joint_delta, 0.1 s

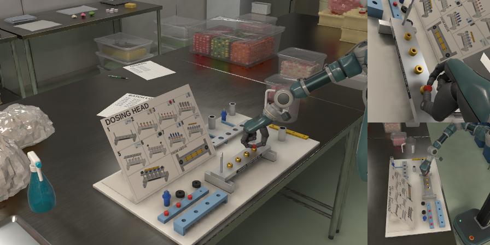R joints 65 83 -99 96 102 -22 -28, 463 -384 74, -1 1 -100, 88 47 0, 5, tips 18 32 107, 19 59 109, 7 45 63, -10 43 56, -22 41 51. Torso joints 777. Base. Camera 117 928 861, 39 -80 -45, -90 -43 -1

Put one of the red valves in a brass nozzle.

R499499500500499501500503t500497500i499501500m500500500r500500500l500500500
